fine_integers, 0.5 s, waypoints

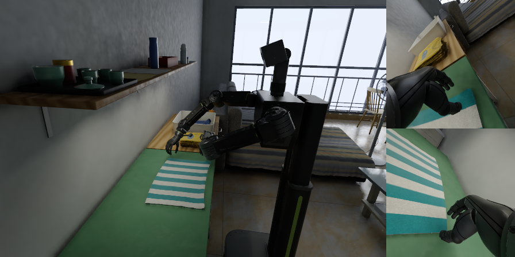R 619 -214 834, 6 9 -99, 57 82 11, 36, tips 13 15 104, 18 64 105, 3 64 105, -11 64 102, -24 66 92. L 391 -211 832, -1 3 -100, -27 96 3, 37, tips 13 -14 104, 18 -64 105, 3 -64 105, -11 -64 102, -23 -66 92. Base. Camera 288 1062 1500, 14 -93 -35, -99 -16 2
61917,-21413,83377,9254,29650,1606,3649,1267,1476,10427,1776,6378,10536,321,6392,10535,-1097,6379,10234,-2351,6606,9179,39083,-21080,83218,4235,-31048,-448,3701,1261,-1426,10402,1777,-6399,10546,338,-6376,10507,-1079,-6418,10202,-2306,-6605,9187,0,0,0

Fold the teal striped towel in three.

62151,-21050,79257,9262,29644,1600,3666,1257,1485,10427,1773,6364,10533,313,6441,10538,-1099,6381,10231,-2345,6610,9177,38333,-21550,79128,4235,-31040,-453,3741,1266,-1405,10395,1779,-6396,10548,293,-6424,10460,-1003,-6454,10250,-2359,-6592,9140,1,-9,0
